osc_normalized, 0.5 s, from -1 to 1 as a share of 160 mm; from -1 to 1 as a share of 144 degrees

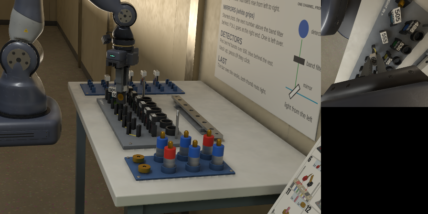R 354 -53 103, 0 0 -100, 71 71 0, 15. Base. Camera 37 -1519 505, 28 91 -29, 96 -27 6

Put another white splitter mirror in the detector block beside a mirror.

[0.005, 0.004, -0.198, 0.000, 0.000, 0.000, 1.00, 0.000, 0.000, 0.000]
